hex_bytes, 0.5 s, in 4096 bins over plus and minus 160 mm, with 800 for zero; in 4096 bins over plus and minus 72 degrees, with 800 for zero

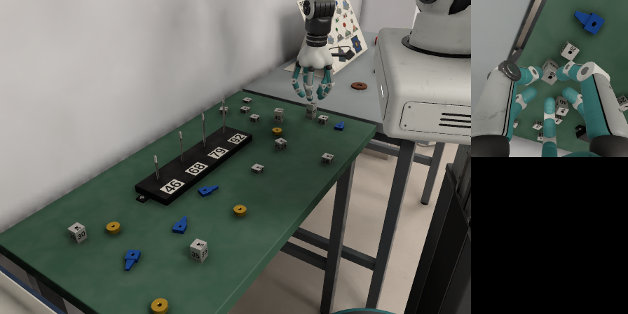R 223 516 1192, 0 100 0, -84 0 -55, 41, tips 0 -28 147, 27 -8 146, 17 23 146, -17 23 146, -27 -9 147. Base. Camera 599, -1 53 85, 100 2 0

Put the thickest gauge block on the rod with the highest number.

7FF8049FE800800800BE4800800800800800800800800800800800800800800800800800800
